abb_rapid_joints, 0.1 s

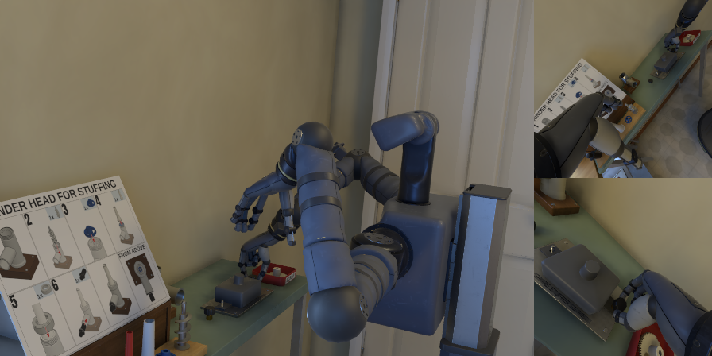R joints 111 41 -118 124 -123 61 -95, 493 -116 43, -1 0 -100, 98 17 -1, 11, tips 15 29 124, 16 65 125, 6 44 67, -9 40 60, -21 40 54. L joints 97 98 -30 127 123 -105 24, 250 349 317, 0 0 -100, -94 34 0, 96, tips 15 12 123, 21 -106 124, 4 -106 125, -13 -107 122, -28 -104 102. Torso joints 618. Base. Camera -261 1520 669, 40 -90 -19, -91 -42 7
T_ROB_R: MoveAbsJ [111.4,41.4,-118.4,124.4,-123.2,60.7,-94.9], vmax, fine, tool0;
T_ROB_R: g_MoveTo 10.6;
T_ROB_R: Set_thumb [14.7,29.0,123.9];
T_ROB_R: Set_index [16.1,65.4,124.8];
T_ROB_R: Set_middle [6.4,43.8,67.4];
T_ROB_R: Set_ring [-9.4,39.9,59.6];
T_ROB_R: Set_little [-21.1,39.9,54.2];
T_ROB_L: MoveAbsJ [97.3,97.5,-30.2,127.5,123.4,-105.1,23.7], vmax, fine, tool0;
T_ROB_L: g_MoveTo 96.0;
T_ROB_L: Set_thumb [15.1,12.0,123.1];
T_ROB_L: Set_index [21.1,-105.7,124.2];
T_ROB_L: Set_middle [4.0,-106.2,125.3];
T_ROB_L: Set_ring [-12.5,-106.9,121.5];
T_ROB_L: Set_little [-28.1,-104.4,102.2];
Set_torso [618.1];
Set_base [0.0,0.0,0.0];

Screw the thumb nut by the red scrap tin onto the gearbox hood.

T_ROB_R: MoveAbsJ [109.5,32.1,-115.3,121.7,-119.1,80.4,-68.2], vmax, fine, tool0;
T_ROB_R: g_MoveTo 0.0;
T_ROB_R: Set_thumb [16.7,41.9,120.5];
T_ROB_R: Set_index [17.0,52.9,121.3];
T_ROB_R: Set_middle [6.5,43.8,64.4];
T_ROB_R: Set_ring [-9.9,40.5,57.6];
T_ROB_R: Set_little [-21.0,40.5,52.9];
T_ROB_L: MoveAbsJ [97.3,97.5,-30.3,127.4,123.4,-105.0,23.7], vmax, fine, tool0;
Set_base [0.0,0.1,0.0];
